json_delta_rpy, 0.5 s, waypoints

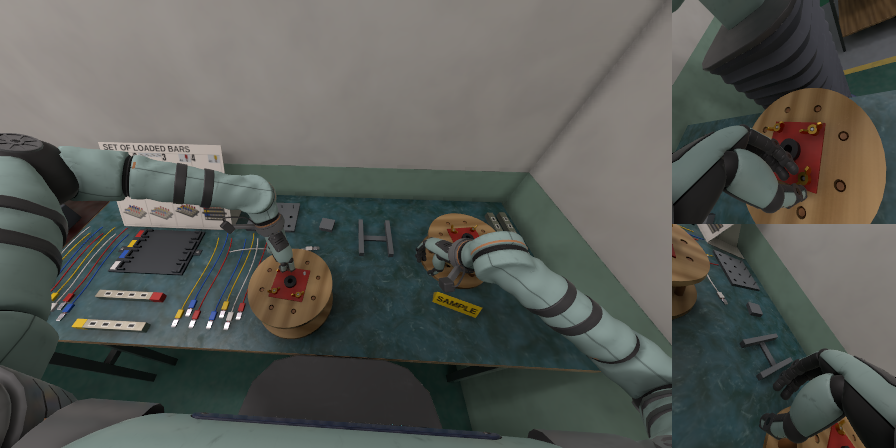R 372 -204 173, 0 0 -100, 94 34 0, 26, tips 13 20 104, 20 59 105, 6 58 105. L 372 162 150, 17 19 -97, 67 70 26, 12, tips 14 -25 105, 20 -47 104, 5 -52 105. Base. Head 3 49. Camera 80 4 660, 65 3 -76, 5 -100 0

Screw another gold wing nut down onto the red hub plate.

{"right": {"position": {"x": -0.3, "y": 0.0, "z": -0.4}, "rotation": {"roll": -0.1, "pitch": 0.0, "yaw": 0.0}, "thumb": {"thumb_x": 0.6, "thumb_y": -0.3, "thumb_z": -0.1}, "index": {"index_x": 0.0, "index_y": 0.1, "index_z": 0.0}, "middle": {"middle_x": 0.0, "middle_y": -0.1, "middle_z": 0.0}}, "left": {"position": {"x": 1.8, "y": 2.7, "z": 1.2}, "rotation": {"roll": -0.5, "pitch": -0.2, "yaw": 63.3}, "grip": 0.20, "thumb": {"thumb_x": -1.0, "thumb_y": 0.0, "thumb_z": -1.0}, "index": {"index_x": 0.0, "index_y": -5.7, "index_z": 1.1}, "middle": {"middle_x": 0.0, "middle_y": -1.0, "middle_z": 0.0}}, "base": {"forward": 0.0, "left": -0.1, "turn_left": 0.0}}
